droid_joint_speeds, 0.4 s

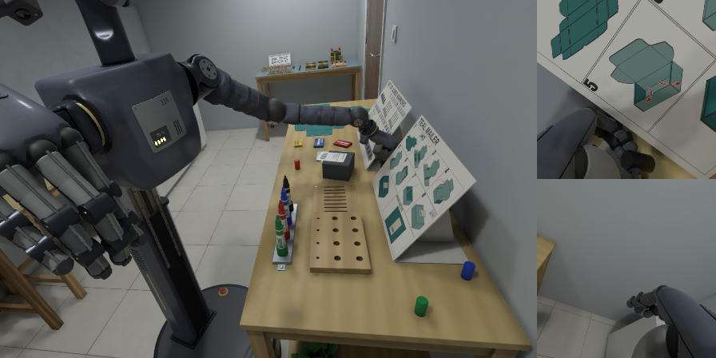R joints 102 84 -58 119 -89 98 -146, 410 -380 519, 0 0 -100, 100 0 0, 96, tips 15 -12 123, 21 106 124, 4 106 125, -13 107 122, -28 104 102. L joints 26 49 -17 60 39 -47 0, 578 600 71, -4 22 -98, -98 -20 0, 16, tips 15 -31 124, 24 -63 125, 6 -61 125, -10 -41 57, -22 -41 51. Torso joints 779. Base. Camera 653 -475 657, -42 74 -52, 90 42 -13

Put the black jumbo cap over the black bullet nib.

[0.00, 0.00, 0.00, 0.00, 0.00, 0.00, 0.00, 0.00, 0.000, 0.000, 0.000, 0.000, 0.000, 0.000, 0.000, 0.000, 0.000, 0.000, 0.000, 0.000, 0.000, 0.000, 0.000, -0.21, 0.14, 0.09, 0.38, -0.01, -0.14, 0.20, 0.99, 0.000, 0.000, 0.000, 0.000, 0.000, 0.000, 0.000, 0.000, 0.000, 0.000, 0.000, 0.000, -0.001, -0.004, -0.004, 0.000, 0.000, 0.000, 0.000]
